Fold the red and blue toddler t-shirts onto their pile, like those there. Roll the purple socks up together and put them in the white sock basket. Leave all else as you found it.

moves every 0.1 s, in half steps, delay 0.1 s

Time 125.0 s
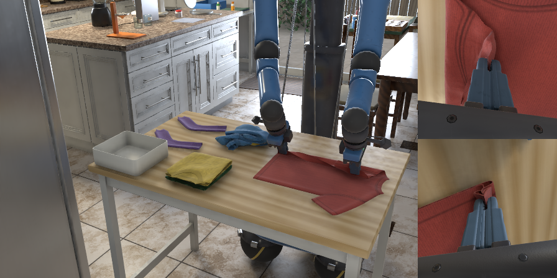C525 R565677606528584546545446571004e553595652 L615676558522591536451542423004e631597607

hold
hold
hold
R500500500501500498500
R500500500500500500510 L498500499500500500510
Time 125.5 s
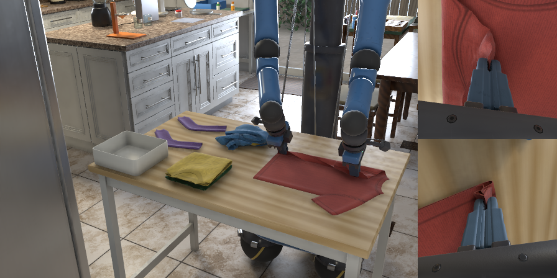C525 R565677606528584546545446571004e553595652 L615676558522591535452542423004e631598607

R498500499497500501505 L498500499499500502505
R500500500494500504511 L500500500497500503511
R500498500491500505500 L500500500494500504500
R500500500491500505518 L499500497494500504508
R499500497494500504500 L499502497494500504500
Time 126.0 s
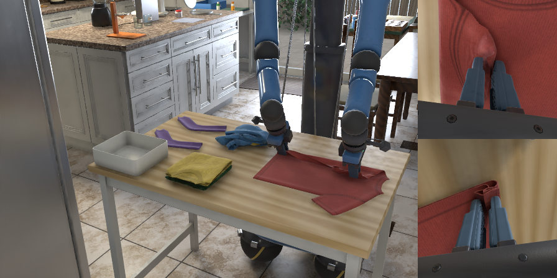C525 R565677606527587543546450573014e554598655 L615676558520592533451539422014e632599609

R497500497493500506515 L499504497494500504503
R497502497490500507500 L497504497491500505500
R497502497488500508500 L496502494489500506500
R496500494486500507500 L497502497488500508500
R495500496488500508500 L498502495488500508500
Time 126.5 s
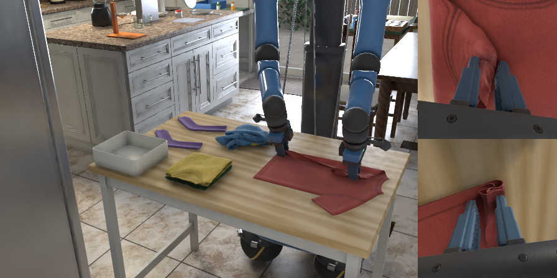C525 R564678605521591535549459577023e555602661 L614677557516595526449530419022e634602613

R499500497491500505500 L499502497
R501500498
hold
hold
R498500499490500507508 L497500501491500505508
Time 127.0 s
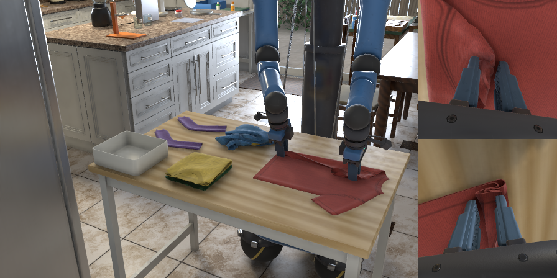C525 R564678604518594529550466580023e556604665 L614678556513597521448524418022e636604616

R498500499478500514515 L495500502484500511515
R500502500473500516500 L495500502482500512500
R498502499473500516522 L496500500482500512522
R497502497475500517500 L495502498482500512500
R495504491476500515519 L494504493482500512510
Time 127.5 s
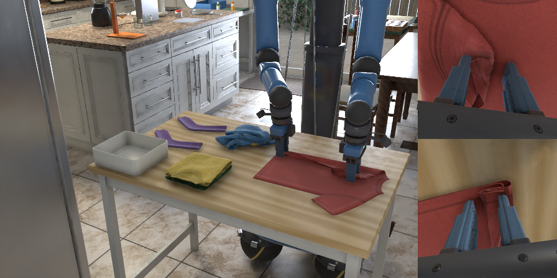C525 R563678603507599511553487584036e558609676 L613678556505600508447509416044e639608625

R492506488473500516500 L492508488479500513500
R491506485474500515500 L489508484476500514500
R489502484485500509500 L488502484484500511500
R488500482494500504500 L488500484494500504500
R487502479 L487502479
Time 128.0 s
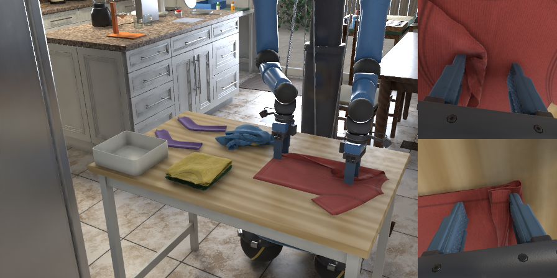C525 R561679600494599490553512584055e559612685 L610679553494599490447488416055e642612632

R487504479 L486502476
R488502482 L486502476
R488502482 L486500476
R488502482 L486500478
R488502482 L486500478
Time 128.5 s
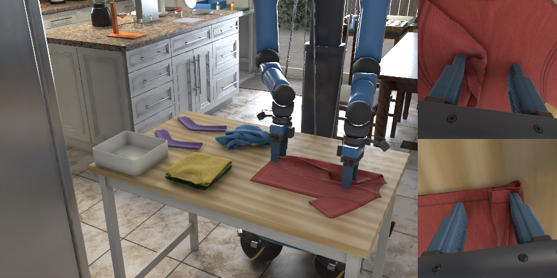C525 R558680595494599490553512584055e559611680 L607679547494599490447488416055e640609626

R487500479 L486502478
R487502479 L486502476
R487502481 L486500476
R488498482500500500497 L487498481500500500497
R489488484 L488486482
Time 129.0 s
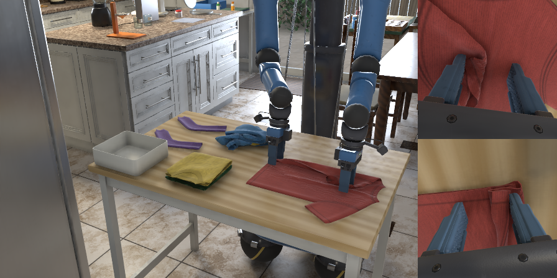C525 R554679589494599490553512584055e558609674 L603679540494599490447488416055e636605618

R488474482500500500495 L490472483500500500495
R488456482 L490456483
R491446485 L489448484
R495464491 L493464490
hold
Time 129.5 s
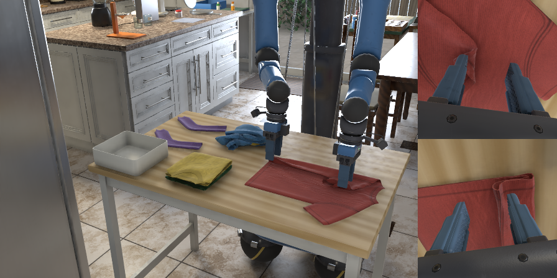C525 R552671585494599490553512584050e557607671 L600671536494599490447488416050e634603615

R500498500
L500500500
hold
hold
L505500524
L506502546
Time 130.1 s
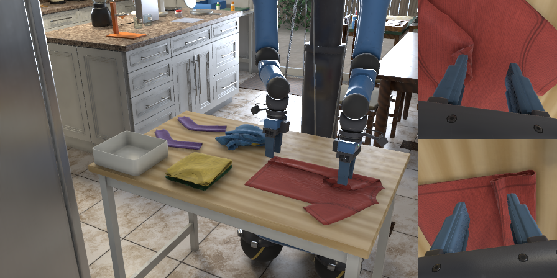C525 R552669585494599490553512584050e557607670 L600669536494599490447488416050e634603615

L506508544
L506510531500500500503
L502516516
L500522504
L500526500
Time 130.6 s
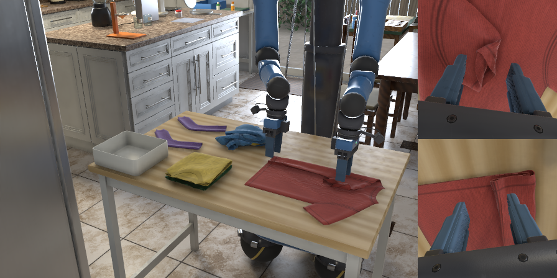C525 R552669585494599490553512584050e557607670 L601672545494599490447488416053e637608623

L500528500
L499524502
L500516500
L496508494499500502503
L492502488
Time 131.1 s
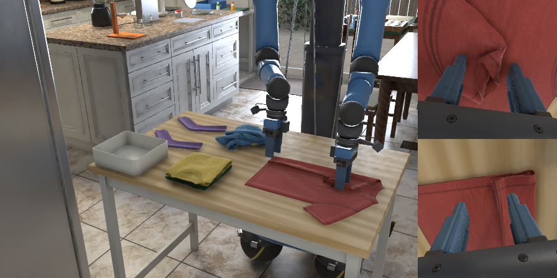C525 R552669585494599490553512584050e557607670 L601679544494599490447488416053e637607623

L487500479
L484498473
L481498470
L481498470
L483496470498500499500
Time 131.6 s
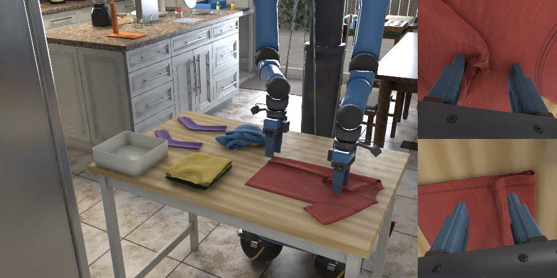C525 R552670585494599490553512584050e557607670 L597679538493599490447488416056e633603616

L484496473497500501500
L483496475497500501500
L483494475497500501500
L485494476497500503500
L486492478497500503492
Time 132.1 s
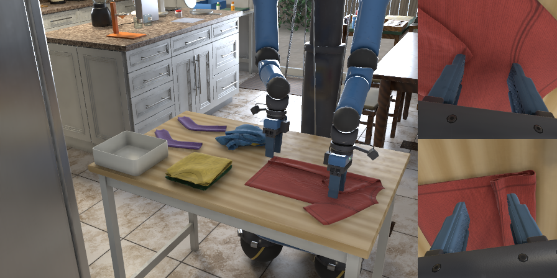C525 R552669585494599490553512584050e557607670 L591678530492599488447485416056e628596606

L487486479495500502500
L487478481494500504484
L488470484494500504500
L490468487495500502500
L494480493
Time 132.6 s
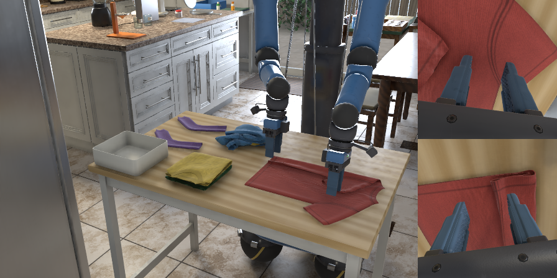C525 R552669585494599490553512584050e557607670 L588672525490598483448480417040e627594605

L498492499499500502500
L500498500
hold
hold
L500498500
Re501508503 Le499508502
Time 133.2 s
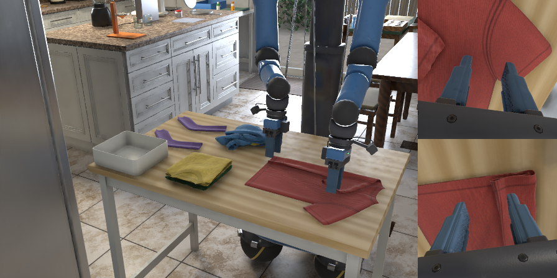C525 R552669585494599490553512584050e557607670 L588671524489598482448479417040e628595605

Re501514503 Le501516503
Re501520503 Le502524505
R500496500e500524500 Le502526505
Re500528500 L500498500e502532505
Re500530500 Le500534504
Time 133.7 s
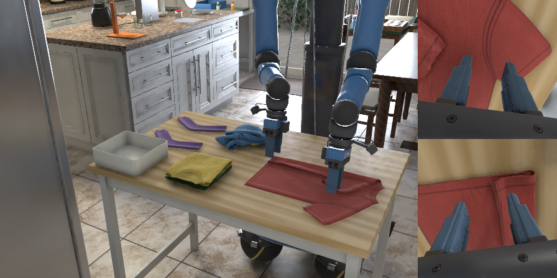C525 R552669585494599490553512584050e557611671 L588671524489598482448479417040e628600606

Re501534498 Le500538504
Re501536498 Le501540503
Re500538496 Le501542503
Re500538496 Le500542500
Re501538494 Le500542500
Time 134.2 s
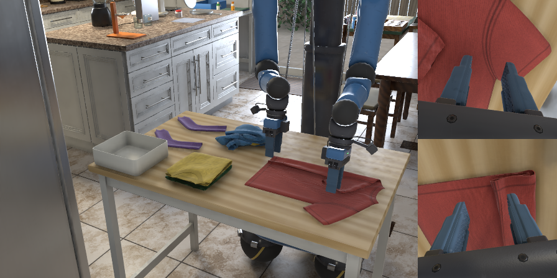C525 R552669585494599490553512584050e557621670 L588670524489598482448479417040e628610607

Re501538494 Le498540499
Re501538492 Le499538497
R500500500e500536491 Le497538497
Re500536489 Le497538497
Re500536489 Le498538495
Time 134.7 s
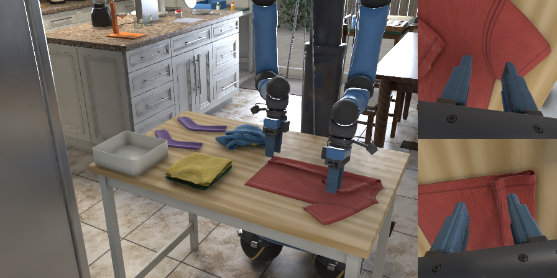C525 R552669585494599490553512584050e557631668 L588670524489598482448479417040e628621607

Re500534489 Le498534495
Re500530491 L500500500e498530495
R500500500e500524491 Le498524495
Re501520494 Le497520497
Re500516496 Le497516497
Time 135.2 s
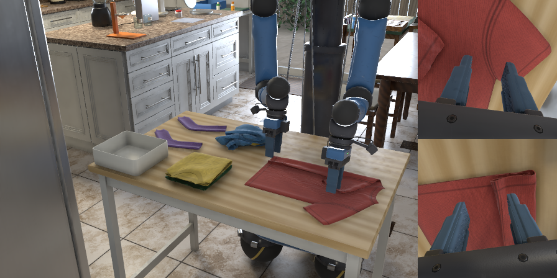C525 R552669585494599490553512584050e557640665 L588671524489598482448479417040e628630605

hold
R500502500e501508498 L499502502e498508499
hold
hold
R500498500
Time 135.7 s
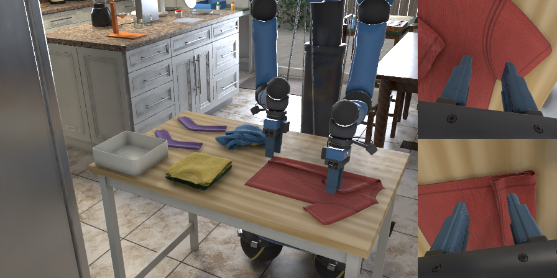C525 R552670585494599490553512584050e557642664 L588671524489598482448479417040e627633605

L502500501
hold
R500500500500500500497 L501500498
R492504488 L493502490502488505500
R482506472503500499500 L486504478506476511497
R478508466 L484504473510472513500
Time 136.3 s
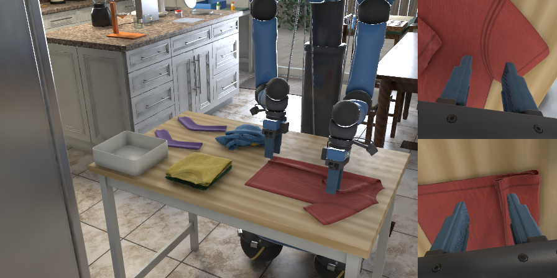C525 R550670582494599491553511584047e556641661 L586671522486598483456479413040e627631603

R478508466503500497492 L482504472509470515500
R478508466 L481504474507470514500
R478506466503500499497 L483504475507470514500
R477506468503500499500 L484502473507470514497
R477506468503500497497 L484504473507470514496
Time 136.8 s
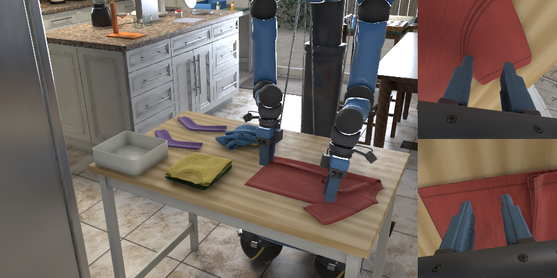C525 R543672572496600494553507584036e553635653 L581672515478597486486483403034e626625596

R478506466 L484504473507470514500
R479506464503500499496 L483504475509472515500
R478506466503500499500 L483504475509472515500
R478506466503500499496 L483502475507470514497
R478506466502500496500 L483502475507470514500
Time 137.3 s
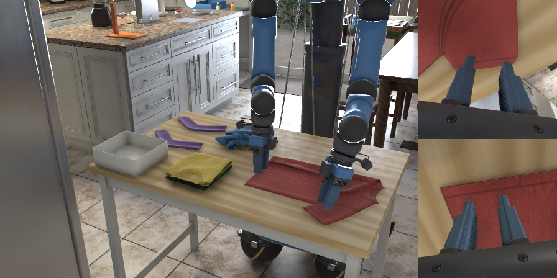C525 R538674564498600497553504584025e550628645 L577674508470594486512490401029e625619591

R478506466502500496497 L484504473507470514500
R478508466503500499500 L484504473507470514500
R480506467503500499500 L485502476507472514500
R487502479 L489500484505482509500
hold
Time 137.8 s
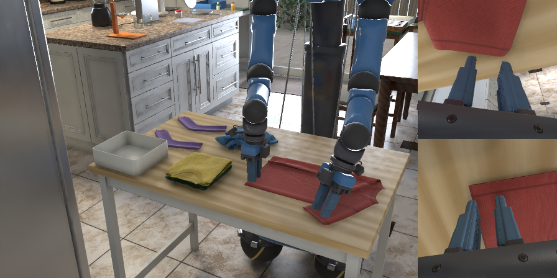C525 R532676555500600500553500584022e545614634 L572675501462591484539500408030e624610585

hold
R499500502
hold
L500502500
R501506503 L501508503
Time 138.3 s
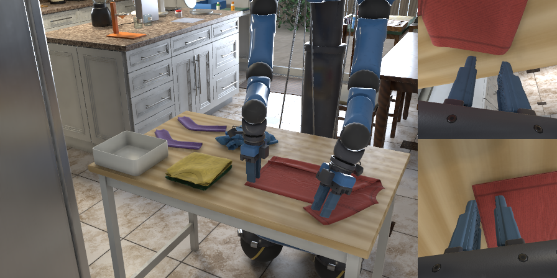C525 R532676554500600500553500585022e545612633 L572675501462591483540500408030e623609584

R502514505 L501516507499500502500
R503518503 L503518508
R504516502 L502516505
R502514501 L501514503
R501512503 L501514503
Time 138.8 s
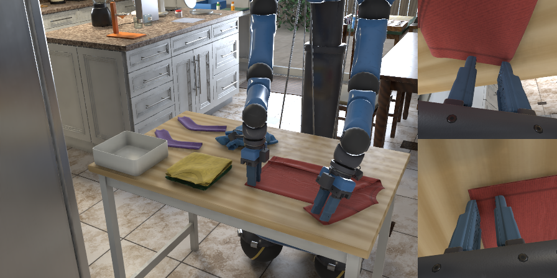C525 R532680555500600500553500584022e545613634 L573679502461591483540500408030e624611585

R499508502 L500508500
L500504500500500500497
hold
R500504500 L500504500501500498500
hold
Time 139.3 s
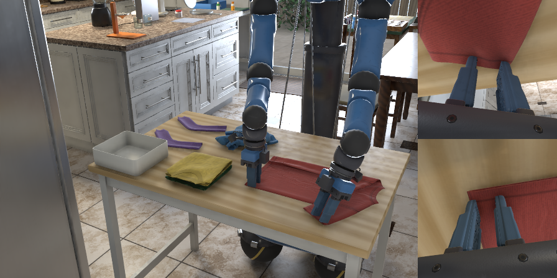C525 R532681555500600499553501584022e545613634 L573680502461590483540500408027e624610585

hold
hold
R500504500500500500496 L500504500500500500496
hold
R500504500500500500495
hold
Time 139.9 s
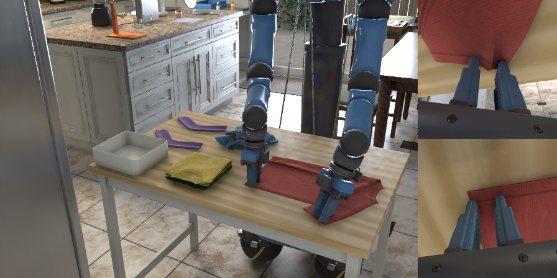C525 R532681555500600499554501584022e545613634 L573680502461591483540500408023e624610585

hold
hold
R500504500500500500497 L501504503500500500495
R501504503
R501504503500500500496 L500504500501500498490
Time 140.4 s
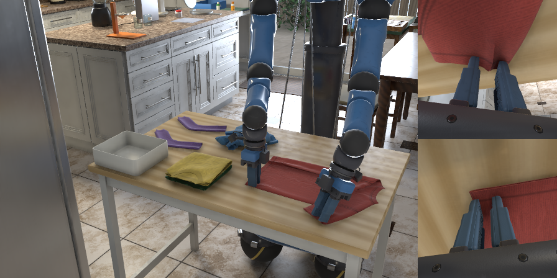C525 R532681555500600499553501584015e545613634 L573680502461590482540500408023e624611585

R503504503
R502504505502500501497 L500504500502500501496
hold
R501504503500500500497 L502504501500500500497
R503504503
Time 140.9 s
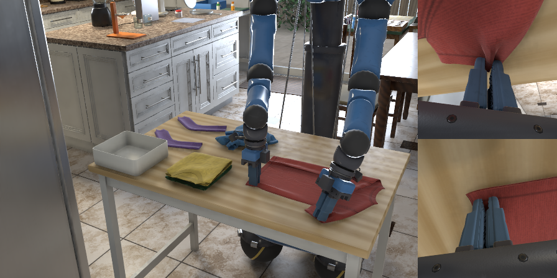C525 R533681556499600500554501584003e545614634 L573680502461591483540500409004e624610585

R502504505
R502504505
R502504505
R504504506
hold
